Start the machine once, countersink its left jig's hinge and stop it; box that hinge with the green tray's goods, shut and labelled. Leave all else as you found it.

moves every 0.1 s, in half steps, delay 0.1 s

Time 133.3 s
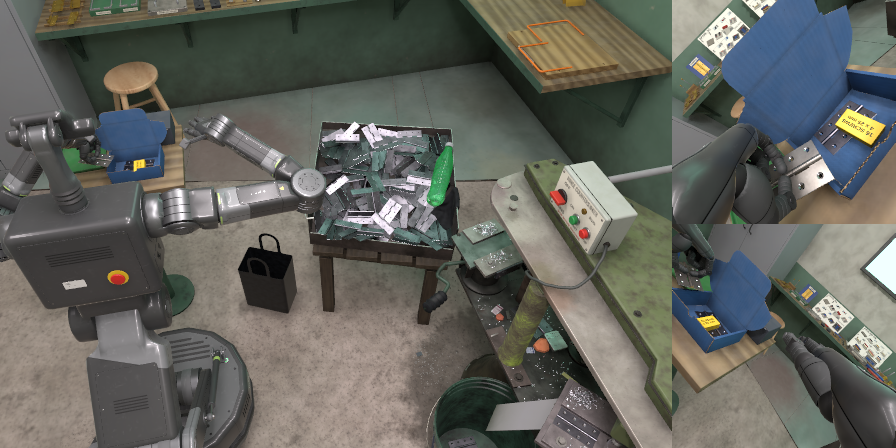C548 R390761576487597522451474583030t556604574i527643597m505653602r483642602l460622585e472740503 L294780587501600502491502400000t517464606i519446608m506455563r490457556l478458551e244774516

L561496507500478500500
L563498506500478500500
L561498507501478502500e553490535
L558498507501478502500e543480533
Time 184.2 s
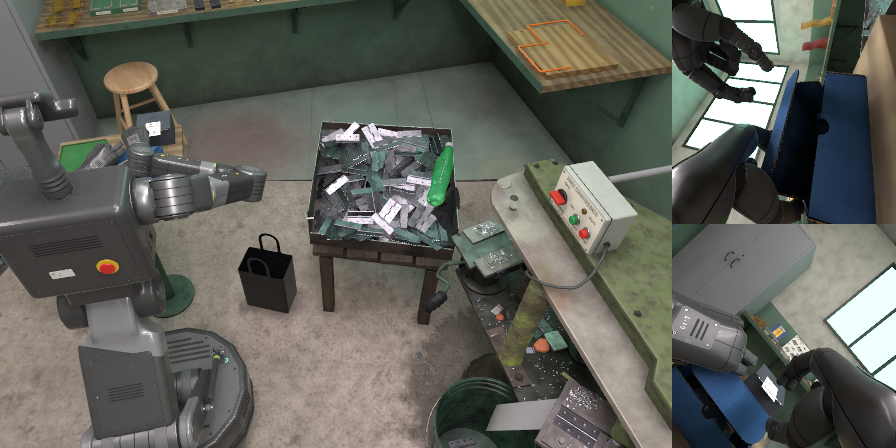C548 R334760578489583555462446575041t515519624i523575625m506575625r490540566l479539559e423762534 L307777587484549586428554456051t515486624i524420626m506420625r490460566l478461559e245780479

R486492508470526521500e446508514
Li500501499
R498500501495506503500 Lt504506500
hold
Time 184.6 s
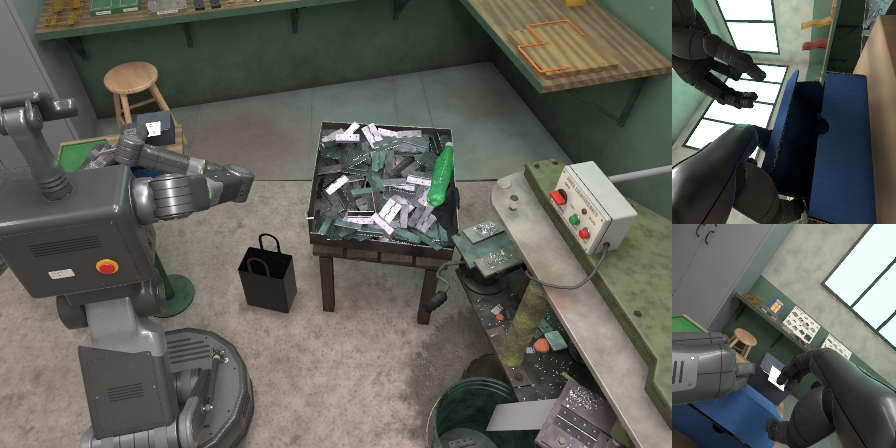C548 R332760578487588545476453585041t515519624i523575625m506575625r490540566l479539559e416763536 L307777587484549586428553456051t515486625i524420625m506420625r490460566l478461559e245780479

Li500501500
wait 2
R503498501 Lt504507500
hold
Li499500501
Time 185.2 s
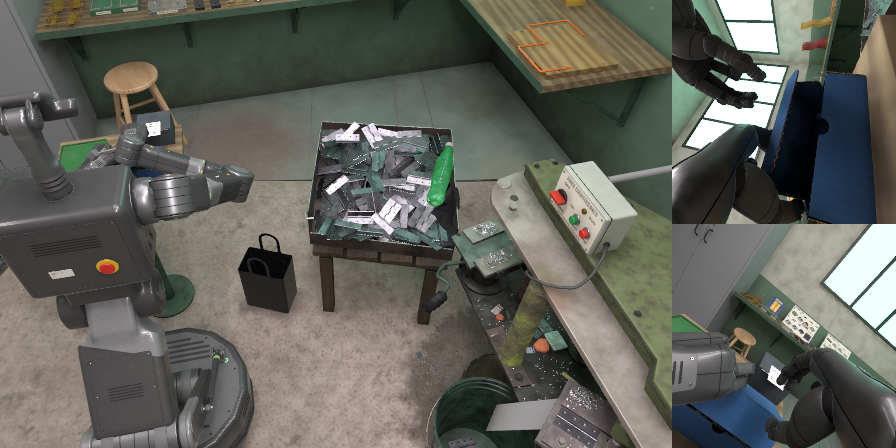C548 R333760578487588545477453585041t515519624i523575625m506575625r490540566l479539559e416763536 L307777587484549586428553456051t515486624i524420625m506420625r490460566l478461559e245780479

hold
hold
R496516500
R491534500 Li501501500
R488548500500502500500
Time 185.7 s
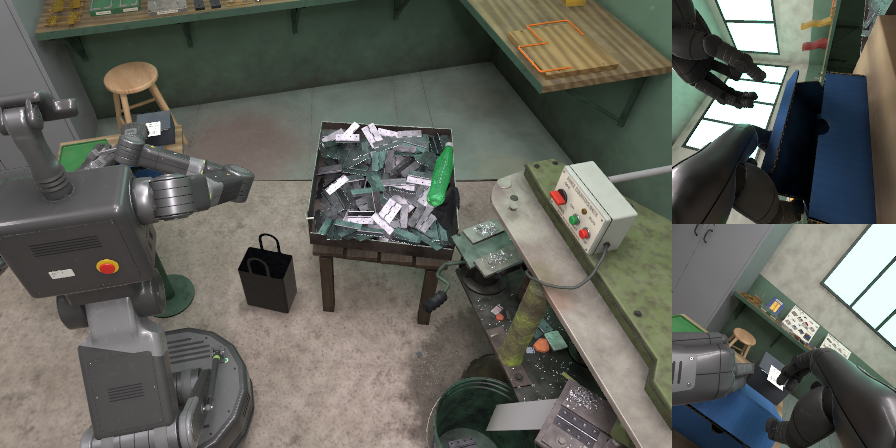C548 R332763578487588545476453585041t515519624i523575625m506575625r490540566l479539559e416764535 L307777587484549586428553456052t515486624i523420626m506420625r490460566l478461559e245780479

R489544501
R492534502 Lt505507501i500500499
R497522506
R498514508
